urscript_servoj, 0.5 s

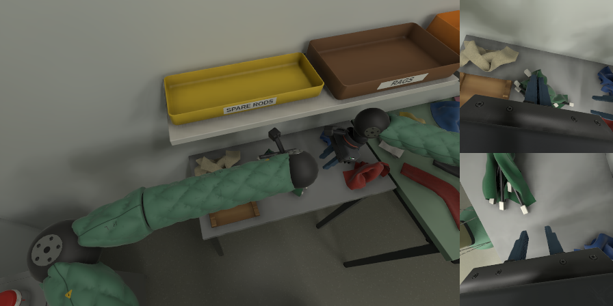R joints 83 54 -79 112 98 -80 -22, 725 -192 57, 0 32 -95, 98 -17 -5, 35. L joints 98 34 -91 121 57 -88 87, 744 21 144, 64 0 -76, 0 -100 0, 2. Torso joints 452. Base. Camera 417 211 748, 52 -9 -85, -21 -98 -3
servoj([1.4551, 0.9388, -1.3874, 1.9541, 1.7044, -1.3959, -0.3917]) # right
rq_move(175) # right
servoj([1.7099, 0.6018, -1.5854, 2.1131, 0.9923, -1.5302, 1.5259]) # left
rq_move(251) # left
set_torso([0.452])
set_base([0.000, 0.000, 0.0000])

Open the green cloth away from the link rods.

servoj([1.4863, 0.8718, -1.4239, 1.9242, 1.6775, -1.4179, -0.2376]) # right
servoj([1.7097, 0.6008, -1.5856, 2.1137, 0.9912, -1.5314, 1.5282]) # left
rq_move(255) # left
